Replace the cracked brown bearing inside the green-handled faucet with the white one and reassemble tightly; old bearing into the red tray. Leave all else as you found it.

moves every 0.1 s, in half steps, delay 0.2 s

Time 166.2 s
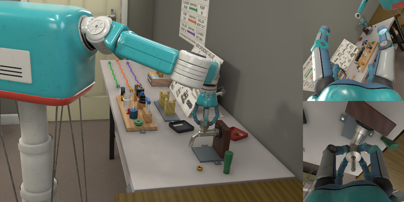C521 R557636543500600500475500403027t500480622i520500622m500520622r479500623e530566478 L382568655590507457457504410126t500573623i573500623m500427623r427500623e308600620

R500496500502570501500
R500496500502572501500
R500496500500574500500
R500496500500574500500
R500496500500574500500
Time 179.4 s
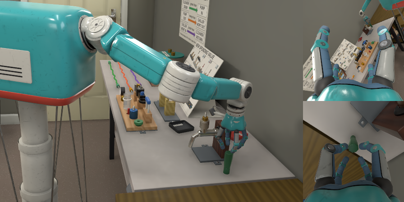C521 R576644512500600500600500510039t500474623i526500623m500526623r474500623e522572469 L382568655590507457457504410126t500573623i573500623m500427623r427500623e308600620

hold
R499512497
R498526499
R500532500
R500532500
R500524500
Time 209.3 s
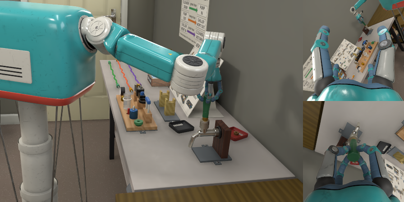C521 R557611543500600499502501600023t500482623i518500623m500519622r482500622e529569478 L382568655590507457457504410126t500573623i573500623m500427623r427500623e308600620

Ri464499474m501465474r534499474
Rt500525484i465499476m501467476r533499476
Rt500513494i481499491m501482491r518499491
Rt500499500i499500500m500499500r501500500
Rt500498500i501500500m500501500r499500500
R500498500t500498500i502500500m500502500r498500500
R498488499t500497499i503500499m500503499r497500499
R499472497t500492500i509500500m500509500r491500500e502484497
R495450497502500497500t500483499i517500499m500517500r483500500e502462489
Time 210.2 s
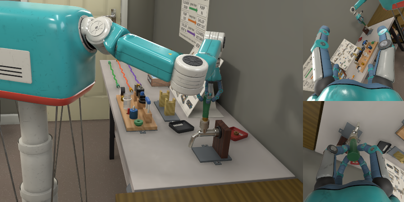C521 R557610543500600499504501600030t500478623i521500623m500521623r478500623e529569478 L382568655590507457457504410126t500573623i573500623m500427623r427500623e308600620

R488432497502500492500t500478500i523500500m500523501r477500501e500464488
R477436495503500488500t500482500i519500500r482500500e496480488
R469454493503500483500t500490500e489506484
R464468490504500479500e487560499
R468476490504500481500e488588516
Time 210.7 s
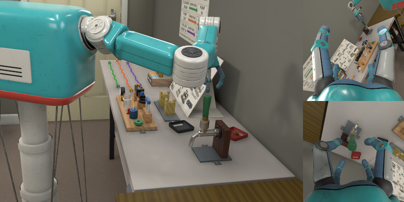C521 R552596542511599502504498600078t500454623i546500623m500545623r455500623e529563475 L382568655590507457457504410126t500573623i573500623m500427623r427500623e308600620

R481486496503500490500r499500500e493556515
Rm500501500e499516506
hold
hold
hold
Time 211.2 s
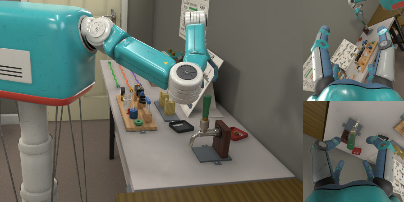C521 R549593541518598504504495600079t500453623i547500623m500546623r454500623e527575477 L382568655590507457457504410126t500573623i573500623m500427623r427500623e308600620

hold
hold
hold
hold
hold
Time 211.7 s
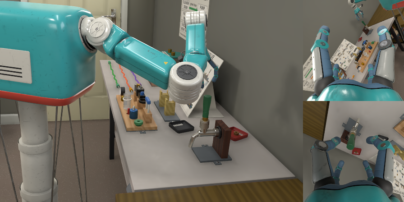C521 R549593541518598504504495600080t500453623i547500623m500546623r454500623e527575477 L382568655590507457457504410126t500573623i573500623m500427623r427500623e308600620

hold
hold
hold
hold
hold
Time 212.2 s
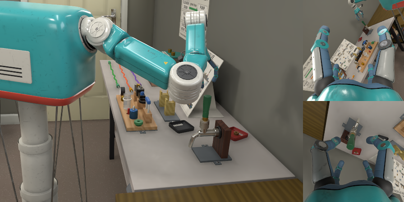C521 R549593541518598504504495600080t500453623i547500623m500546623r454500623e527575477 L382568655590507457457504410126t500573623i573500623m500427623r427500623e308600620

done
